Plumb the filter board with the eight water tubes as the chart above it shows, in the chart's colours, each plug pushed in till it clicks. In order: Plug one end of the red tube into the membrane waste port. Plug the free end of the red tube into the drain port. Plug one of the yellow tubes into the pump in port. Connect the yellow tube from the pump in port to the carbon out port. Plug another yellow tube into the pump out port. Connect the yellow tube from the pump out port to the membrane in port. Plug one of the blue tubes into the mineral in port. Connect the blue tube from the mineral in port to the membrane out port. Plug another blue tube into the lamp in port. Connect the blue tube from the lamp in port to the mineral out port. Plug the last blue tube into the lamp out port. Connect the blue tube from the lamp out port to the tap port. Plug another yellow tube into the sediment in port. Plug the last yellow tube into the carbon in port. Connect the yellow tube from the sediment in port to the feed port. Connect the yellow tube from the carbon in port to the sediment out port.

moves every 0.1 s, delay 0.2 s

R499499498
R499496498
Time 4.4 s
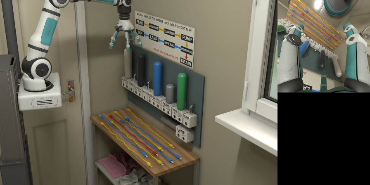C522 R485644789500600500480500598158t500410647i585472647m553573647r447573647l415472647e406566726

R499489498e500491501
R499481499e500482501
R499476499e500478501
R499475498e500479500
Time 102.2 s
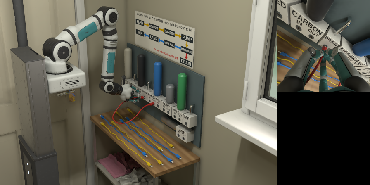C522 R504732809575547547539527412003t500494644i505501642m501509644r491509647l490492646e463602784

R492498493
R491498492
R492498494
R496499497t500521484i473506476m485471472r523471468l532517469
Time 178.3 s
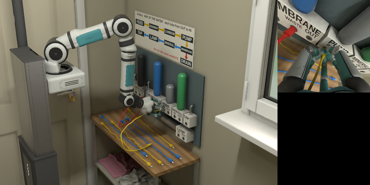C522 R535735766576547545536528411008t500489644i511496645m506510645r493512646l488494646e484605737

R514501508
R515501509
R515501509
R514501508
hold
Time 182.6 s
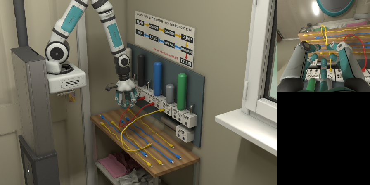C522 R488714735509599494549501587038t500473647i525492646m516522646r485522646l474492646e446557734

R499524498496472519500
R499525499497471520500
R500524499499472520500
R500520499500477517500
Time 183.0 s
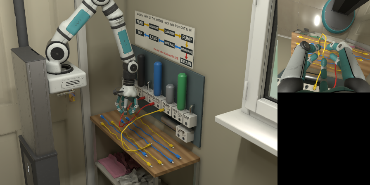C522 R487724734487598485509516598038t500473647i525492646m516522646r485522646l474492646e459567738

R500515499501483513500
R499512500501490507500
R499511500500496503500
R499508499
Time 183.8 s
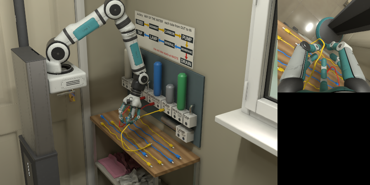C522 R487737734467591476467513594038t500473647i525492646m516522646r485522646l474492646e473584742

R497508499500498500500
R495518498500497500500
R493522497500496500500
R494521497500496499500
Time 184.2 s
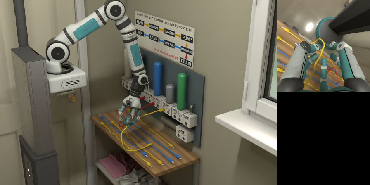C522 R486739734467591475466513593038t500473647i525492646m516522646r485522646l474492646e474585743

R496519498
R498515499
R499509499
hold
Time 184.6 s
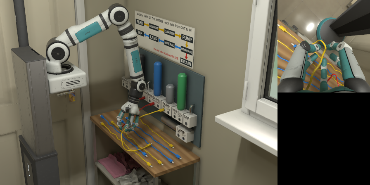C522 R484748733469591474462513592038t500473647i525492646m516522646r485522646l474492646e478592744

hold
hold
R499501499t500503500i497501500m498498500r501497500l503501500
R499503499t500505500i494502500m496495500r503495500l506502500
R499503499t500505500i494502500m494492500r503494500l509503500
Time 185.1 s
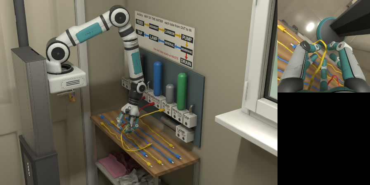C522 R484750733469591474462513592038t500473647i525492646m516522646r485522646l474492646e479594744

R499502499t500505500m497496500r503496500l504501500
R498501498t500505500i495501500m497496500r503496500l505501500
R498502497t500502499i497501499m498497499r502498499l503501499
R498503497t500504498i494502497m496494497r504495497l507502497
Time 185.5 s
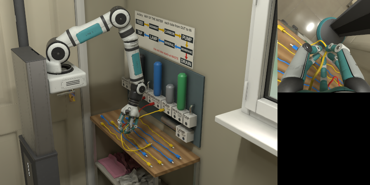C522 R484751733469591474462513592024t500480647i520494646m511516647r488516647l481494646e479595744

R498503497t500501500i498501500m500499500r501499500l501501500
R497504497t500502500i497501499m498497499r502497499l502501499
R497504496t500502499i496501498m498497498r502497498l503501498
R497504496t500500501i501500501m501501501r499501501l499499501
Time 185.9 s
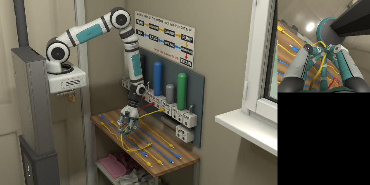C522 R483753731469591474462513592017t500483646i515495646m509513646r491513646l485495645e480596743

R497503496t500501500i500501500m500499500r500499500l501500500
Rt500502499i497502499m499497499r501498499l502501499
R499500499t500499500i502500501m502501501r499501501l498500501
hold
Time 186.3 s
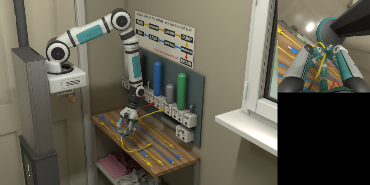C522 R483754730469591474462513592015t500484646i515495645m508512646r491512645l486495645e481597743

Rm503503502l497499502
Rt500499501
hold
Rt500499500r499501500l499499500
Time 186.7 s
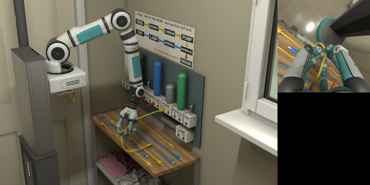C522 R483754730469591474462513592018t500483646i516495646m510514647r490513646l484495646e481598743

Rt500496500i504498500m502503499r497504500l496498500
Rt500492500i507497500m504506499r495507500l492497500
Rt500491500i509497500m505507499r495508500l491497500
Rt500494500m504506500
Rr498503501
Rm501502501
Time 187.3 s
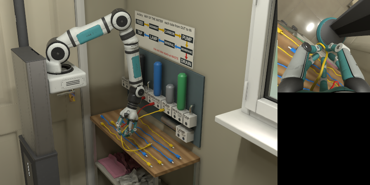C522 R483754730469591474462513592031t500476646i522493646m513518646r486519646l478493646e481598743

hold
hold
R499497500
R499496500
R500494501
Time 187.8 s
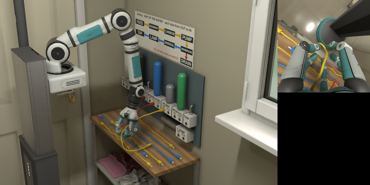C522 R483754730469591474462513592038t500473646i526492646m516522647r484522647l474491646e481598743

R500491502
R500489503
R500489503
R500491502
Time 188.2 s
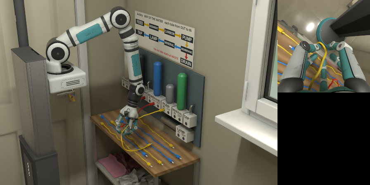C522 R483751731469591474462513592038t500473646i526492646m516522647r484522647l474491646e480595743

hold
hold
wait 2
Rt500502500i499501500m499498500r502498500l501501500
Rt500505500i495502500m497496500r503495500l504502500
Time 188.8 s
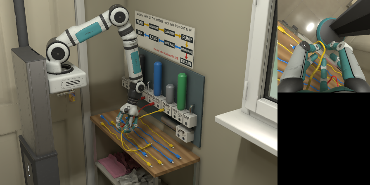C522 R483749732469591474462513592038t500473646i526492646m516522647r484522647l474491646e478593743

Rt500506500i492503500m497496500r503495500l508503500
Rt500505500i495501500m497495500r503495500l504501500
Rt500505500i495501500m497495500r504495500l505501500
Rt500503500i498500500m498497500r502498500
Rt500503498i494502498m497496497r504495497l506502498
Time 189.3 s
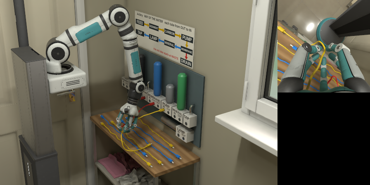C522 R483749732469591474462513592027t500479647i520494647m513518647r487517647l480494646e478593743

Rt500501500i499501500m499498499r501499499l501501500
Ri499501499m499499499r501498499l501500499
R499500498t500503499i496501498m497496498r503496498l504501498
R499501498
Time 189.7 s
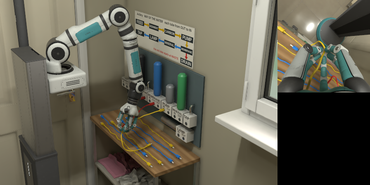C522 R483749732469591474462513592018t500482646i516495646m510514645r491513646l483495646e478593743

R498502498t500499500i501499501m501502501r499501501l498500501
R498502498t500501500i499500500m499500500r501499500l501501500
R497503497t500502499i498501499m499499499r501498499l502501499
R497504496t500503499
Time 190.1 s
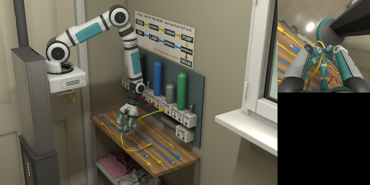C522 R483750731469591474462513592015t500484645i514495645m509513645r492511645l485495645e479593743

R497504496t500498502i503499502m502502502r497503502l498499502
R498503496t500499501i501500501m501501501r500500501l500500501
R497503496t500497501i504499502m502502502r497504502l497499502
R497503497l499500501
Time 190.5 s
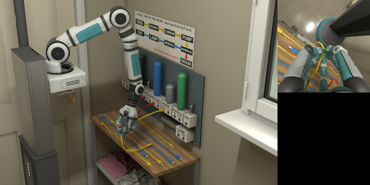C522 R482751730469591474462513592014t500484646i514495646m509512645r491511646l485495646e480595742

R498502498t500499501
Ri501500501
hold
hold
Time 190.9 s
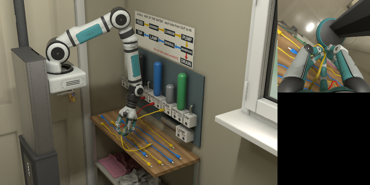C522 R481753729469591474462513592018t500483647i516495646m510513646r490513646l484495647e480596742

R499498499500500501500t500503500i498500500m499500501r501499500l502501500
R499497499t500504500i495501500m498497501r503496500l504501500
R499495499499500501500t500502499i497501499m499499499r501498499l502501499
R498493499498500502500t500505497i493503496m496494496r504494496l507502496
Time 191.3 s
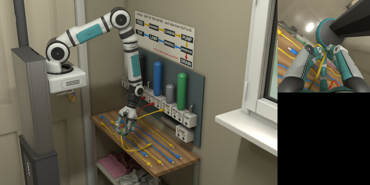C522 R481752729468591474462513592016t500485647i516495647m510513647r490513647l485495647e480596742

R498489499497500504500t500501500i498501500m499498500r501499500l502500500
R498485499496501505500t500503500i496501499m498497499r503497499l504501499
R496479498494502507500t500503499i495501498m497496498r503497498l504501498
R494475499492504510500t500500501i500500501m500500501r500500501l500500501
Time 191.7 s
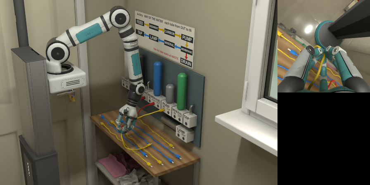C522 R481748729464588470462515591010t500488646i512496646m508510646r492510646l488496646e479594743

R490472501491506512500t500499500i501500501m500500501r500501501l499500501
R487470504491509513500
R486474509492511512500
R485481514493513512500
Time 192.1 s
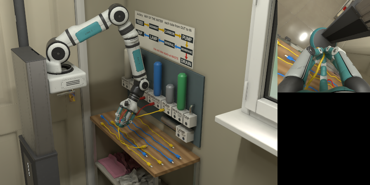C522 R477737729450579464466520592010t500487647i512496647m508511647r492511647l488496647e478592744

R485487519494513513500r502499500
R485491522494513514500
R486494525494514514500
R486496527496514512500l502500499
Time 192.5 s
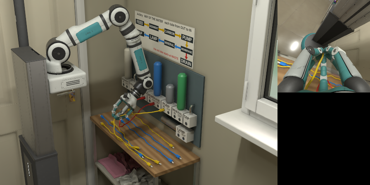C522 R471729736431565468479524595011t500487646i512496647m508510647r491511647l487496647e478593747

R485497531498516509500r503498498
R482497535499518505500l502499499
R478497537500519502500r502497498
R475498537500518501500l502499500
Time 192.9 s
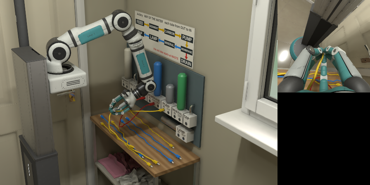C522 R467727750416552482496527596010t500487646i512496647m508510647r492511647l487497646e480600750

R471498536500517501500
R465498534501515500500
R461498532501513500500r502496498l504498500
R461498530500511500500
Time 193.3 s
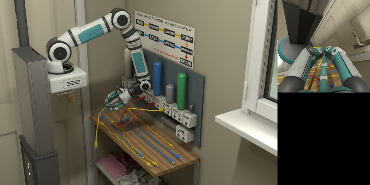C522 R458726767414551503520527594011t500487646i512496647m508510647r492512647l486496647e479599753

R463498528500509499500r502497499l503500499
R462498526500508498500l502501499
R460498523500506497500l500501499
R458497519499504495500r501499499
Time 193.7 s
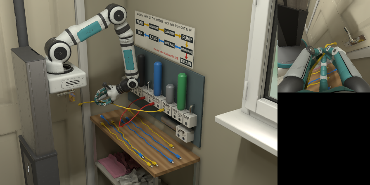C522 R442725781416552515533527590009t500487646i512496647m508510647r493509646l488495647e474594760

R453496517499503493500r501499499
R453497516499503491500
R460497512498502492500r500501500l502500499
R467497508498501493500
